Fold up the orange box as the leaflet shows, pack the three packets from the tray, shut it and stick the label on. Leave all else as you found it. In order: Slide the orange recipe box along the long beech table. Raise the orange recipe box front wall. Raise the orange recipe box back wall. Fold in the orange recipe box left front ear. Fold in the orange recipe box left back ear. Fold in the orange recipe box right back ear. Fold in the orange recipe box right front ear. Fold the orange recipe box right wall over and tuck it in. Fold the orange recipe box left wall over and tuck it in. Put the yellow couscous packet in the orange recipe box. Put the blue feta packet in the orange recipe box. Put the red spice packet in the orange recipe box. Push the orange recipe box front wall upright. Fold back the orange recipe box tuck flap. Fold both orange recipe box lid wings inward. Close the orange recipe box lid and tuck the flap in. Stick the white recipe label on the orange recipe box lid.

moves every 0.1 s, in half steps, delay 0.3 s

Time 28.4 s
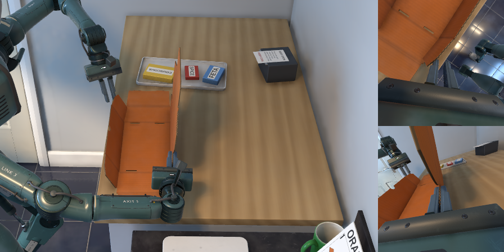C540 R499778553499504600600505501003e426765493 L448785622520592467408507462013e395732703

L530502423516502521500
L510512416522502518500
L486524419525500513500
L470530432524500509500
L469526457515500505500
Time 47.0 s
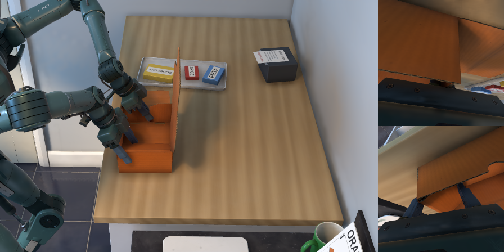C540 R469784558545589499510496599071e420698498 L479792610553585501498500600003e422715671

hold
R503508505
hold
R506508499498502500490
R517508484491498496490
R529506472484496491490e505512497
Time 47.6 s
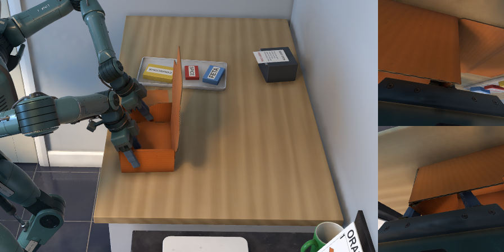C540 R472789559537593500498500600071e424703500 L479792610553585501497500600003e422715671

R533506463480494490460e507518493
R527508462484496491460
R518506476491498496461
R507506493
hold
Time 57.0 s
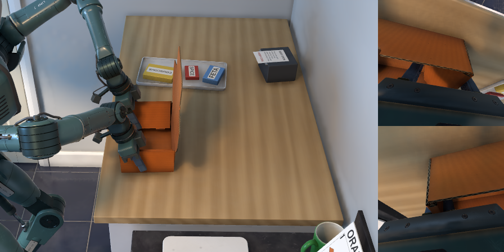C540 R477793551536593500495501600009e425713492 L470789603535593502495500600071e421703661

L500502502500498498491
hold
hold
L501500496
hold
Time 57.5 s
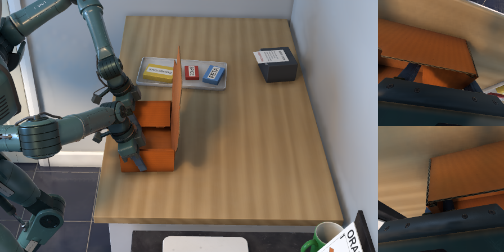C540 R477793552536593501495501600009e425713492 L470790602536593502495500600080e421704661

L505500505504500499490
L511500522511500496490e503510505
L515500534517502493490e504512507
L515504544521500492490e502510508
L511504537517500493460e502512508
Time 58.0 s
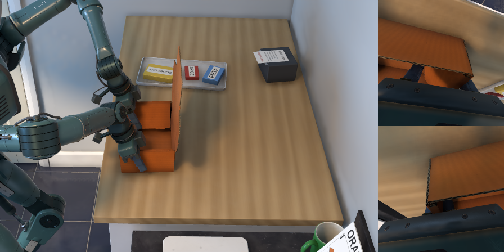C540 R477793551536593501495501600009e425713491 L470790604536593503494499600062e421704662

L506506519509500496460e504516509
L502504508504500499468e504514507
hold
hold
L500508502506498501500
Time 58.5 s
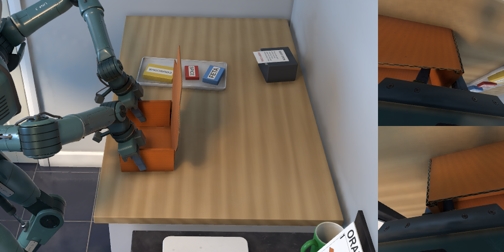C540 R477793552536593501495501600009e425713492 L473790610541590513495487599039e422707664

L502508498506498501495
hold
R500500500500500500500 L502500500500500500500
hold
hold
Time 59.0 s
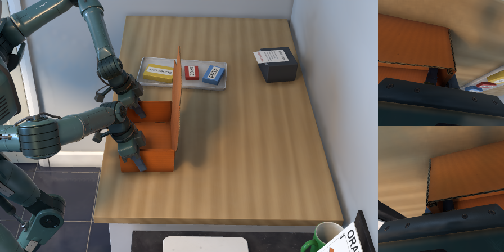C540 R477793552536593501495501600009e425713492 L473790611542590512495489599014e421708666

hold
hold
L500508502510498500500
L498510502516496501500
L500510500
hold
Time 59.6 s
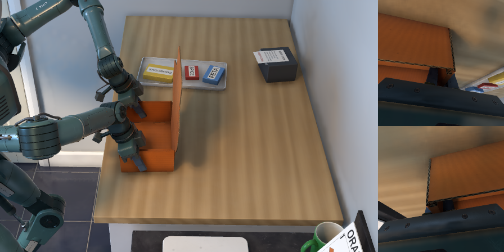C540 R477793552536593501496501600009e425713492 L473790611542590510496491599013e421708667

hold
L500512500
L500522502
L500534502
L500544502
L498550502
L498546502
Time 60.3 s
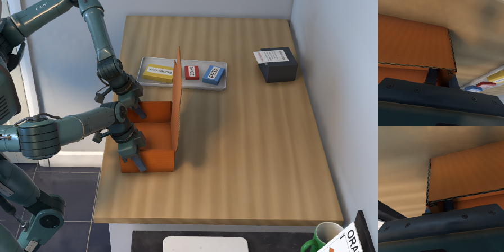C540 R477793552536593501496501600009e425713492 L473790611542590513495488599015e422708665

hold
hold
hold
R502498502500498500535 L498532502515496503540
R502494502 L498532502517496505540
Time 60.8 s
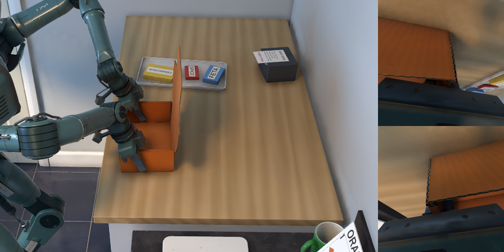C540 R477793551536593501496501600009e425713492 L473793611543590512496489599015e422710666

R502476500 L500526502516498501540
R503456493502502498500 L500526502514498499540
R502438491508510498500 L502524500512498498540
R502428487515522501500 L502516498504498497540
R502418481526544507500 L499478496484496501533
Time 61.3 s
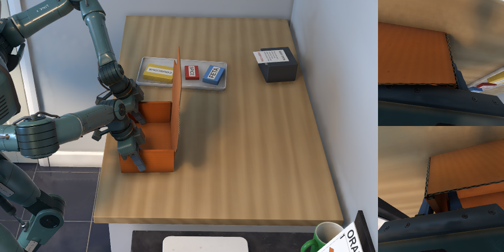C540 R477790552536593501495501600032e424712491 L473794612540590518496482598044e423710663

R501414475539564513500e466476462 L498430498466494505500
R502422467546578517500e465484458 L498382511471490500500
R502434459551586521500e466496454 L491370524484480499500
R507450454552588524500e469504455 L489400539488452500500
R507460454552588524500 L492440551486422501500
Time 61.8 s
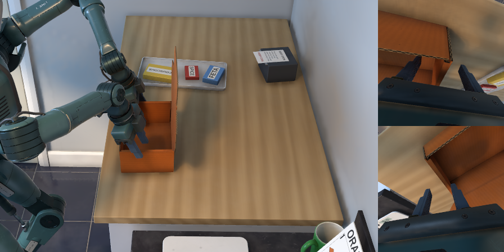C540 R477769547534594510532479592044e417706483 L473785612537593506494496600089e420708668

R507462454550588525500 L492472561482408502500e479480508
R508462456550588525500 L491490559482406502500e484486509
R508464460547588530500 L491500557482406502500e488494511
R510466466543588534500 L489506557480406502500e489500514
R511466471541588541500 L487512560480406502500
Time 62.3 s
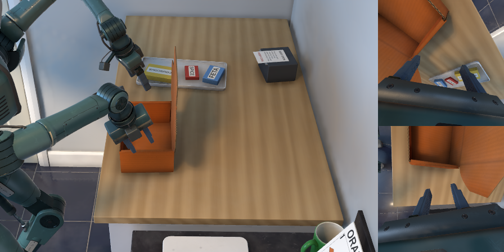C540 R478756536529591529590464525044e408707471 L470766624531594513441508580090e410700676

R510466480538586546500 L485516560482406502500e488520531
R512470487535584552500 L481522561482408502500e487532539
R511472494532580557500 L479526561482408502500e482534542
R511470496532580561500 L478530563480406502500e477544549
R512470500530578561500 L478532563482406502500
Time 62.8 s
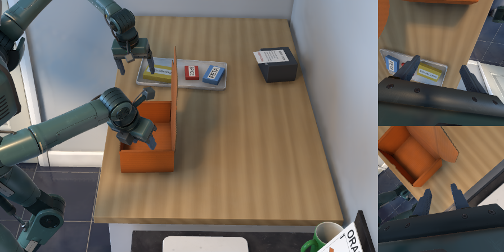C540 R480747528525588541582503443044e403706467 L467768639515597517401514505090e407701681

R513472504531576565500 L476536566482406502500
R512474508530572568500 L476536564482408502500e463548548
R512474508530572571500 L476536564482408502500
R512474510530570571500e522502526 L477532560484416501500
R512476510532572571500 L485520536490446500500
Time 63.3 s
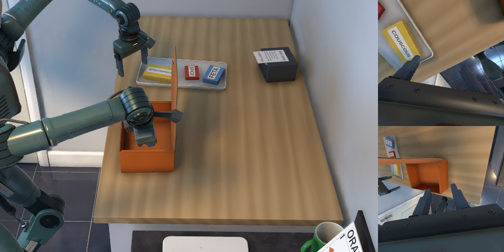C540 R484739528509583555511554416044e408704474 L461776656501600507432506427090e400711693

R514472509532570571500 L494506511
R514474509532570571500e507520493
R514474509530570571500 L502500500
R512472510530570571500
R512472510530568570500 L500500500500500500500
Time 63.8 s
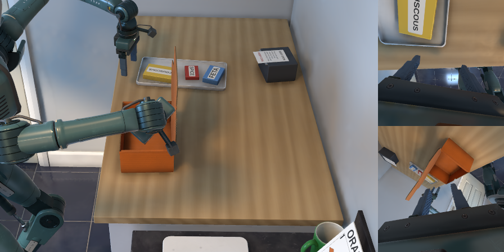C540 R487731530500566575428553454044e414705479 L457781665500600497474497403090e392719702

R510480508525552552500e480506473
R507486505517534533500e486506480
R504494501507516517500e494504491
R502498500
hold
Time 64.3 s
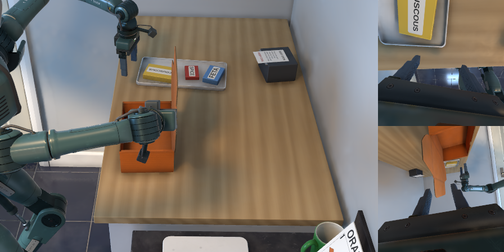C540 R490725532513548587401506511044e410707474 L458781665500600498474498403090e392719702

R500502500500500500500
B501500500
B509503500
B523509500
B538514500
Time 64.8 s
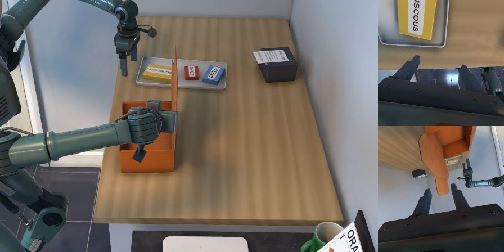C540 R491725532515547587401501516044e410708473 L458781665500600498474498403090e392719702

B547518500
B548518500
B542516500
B529510500
B513505500
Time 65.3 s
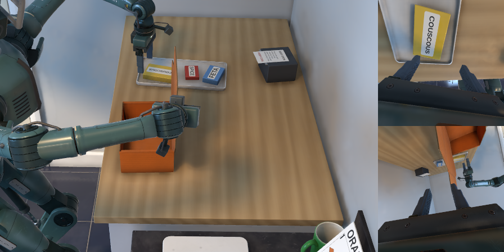C540 R507725539515547587401501516044e423708478 L474781671500600498474498403090e405719707

hold
L496496499
hold
hold
hold
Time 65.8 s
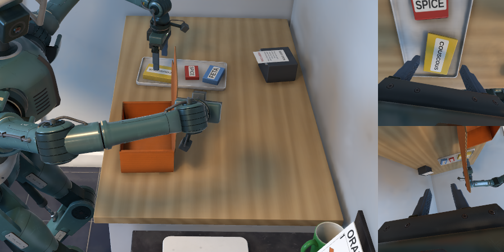C540 R517725543514547587401501516044e437708483 L484781675500600498474498403090e419719712

hold
L499534506502500500500
L498566513506498499500e502532508
L498570511
L501552504
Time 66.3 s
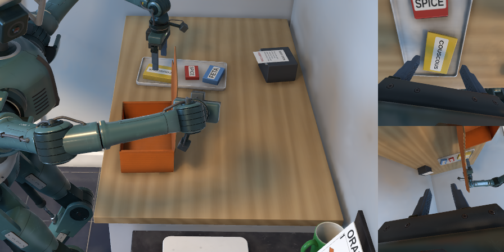C540 R517725542515547587401501516044e436708483 L484781675500600498474498403090e418719712

L502528500
L500510500
hold
hold
hold
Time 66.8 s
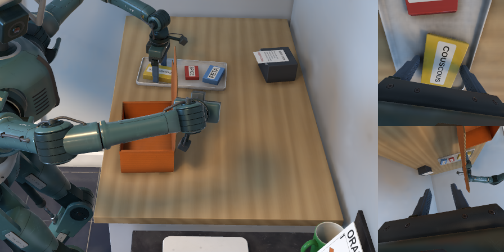C540 R517725542515547587401501516044e436708483 L484795677500600500475500403090e419725713

hold
L500500498
L500498498
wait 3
L500500500500500500482
hold
L500498500
L500490500
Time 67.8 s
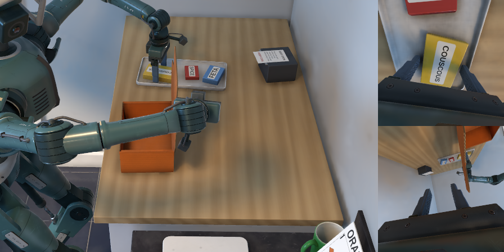C540 R517725542515547587401501516044e436708483 L484795677500600500475500403090e419725713

L501458496
L500432492
L501446494500500500497
L500478498
hold
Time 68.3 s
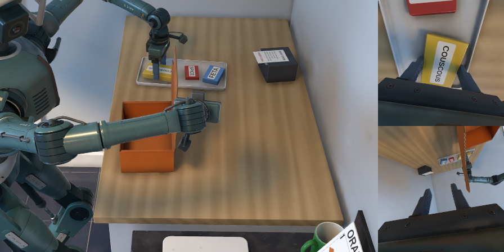C540 R517725543515547587401501516044e436708483 L484791677500600500475500403074e419724713

hold
hold
hold
L491458467500510500500
L478420429500522500500
L458420398500540500500e511460482
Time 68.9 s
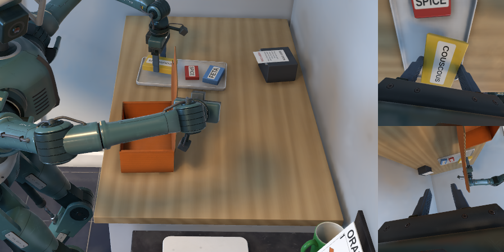C540 R517725542515547587401501516044e436708483 L484784676500600500475500403074e418722712

L441450385500554500500e516464478
L431468379500562500500e522466475
L435474376500564500500e534464465
L448478370500562500500e550460445
L467484362498556502500e566460424
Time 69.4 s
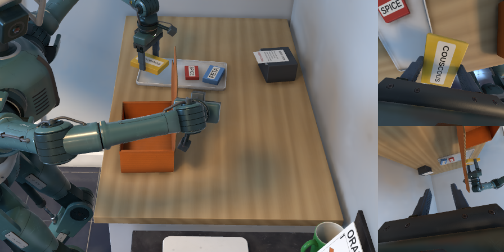C540 R517725542515547587401501516044e436708483 L474770654500600500446500416074e421716709

L494492356498550502500e581464403
L516498356498542500500e582474388
L527500356498538500500e578486379
L531502357498536500500e567496375
L533502359498536500500e558504368
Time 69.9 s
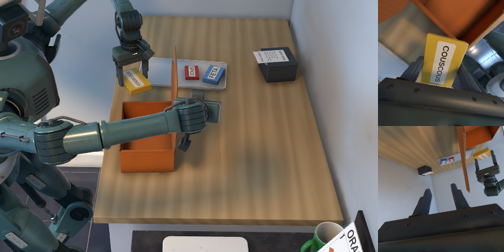C540 R517725542515547587401501516044e436708483 L465766620500600501412500453074e435705692

L534504361498536500500e545512369
L531506369498534500500
L528510384498530498500
L518524427500518498500
L509534474
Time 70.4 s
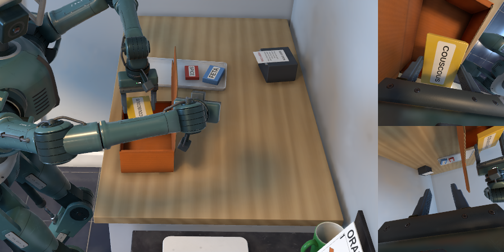C540 R517725542515547587401501516044e436708483 L472766584499600501401499484074e452704659

L504526497
L502510502
hold
hold
L502510502
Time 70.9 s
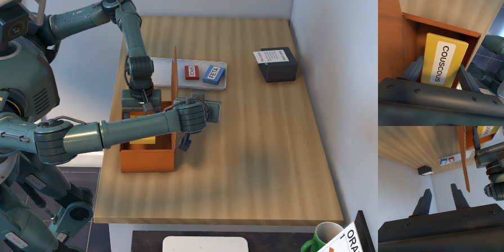C540 R517725543515547587401501516044e436708483 L475772571500600500400500495074e455709643

L507526503
L504554501
L502576500
L500586500
L502576500
